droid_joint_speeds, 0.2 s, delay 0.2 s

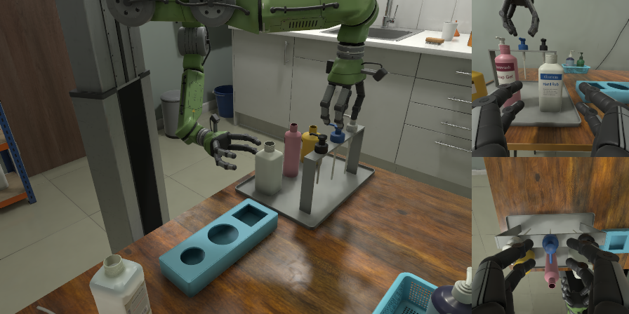R joints -13 13 64 17 142 114 -87, 584 -83 227, 0 0 -100, -46 -89 0, 52, tips 18 -34 146, 18 34 147, -18 34 147, -18 -34 147. L joints -80 -19 24 36 37 79 34, 334 -77 85, 89 -46 0, -46 -89 0, 89, tips 18 53 147, 18 -52 147, -18 -52 147, -18 52 147. Torso joints 829. Base. Camera 555 -919 558, -25 84 -48, 96 27 -2

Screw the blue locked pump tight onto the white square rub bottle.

[0.00, -0.01, -0.23, 0.08, 0.12, -0.24, 0.13, 0.67, 0.000, 0.015, 0.000, 0.000, -0.009, 0.000, 0.000, -0.009, 0.000, 0.000, 0.009, 0.000, 0.36, 0.35, -0.13, -0.18, -0.15, -0.19, 0.13, 0.38, 0.000, -0.010, 0.000, 0.000, 0.010, 0.000, 0.000, 0.010, 0.000, 0.000, -0.010, 0.000, 0.000, 0.000, 0.000, 0.00]
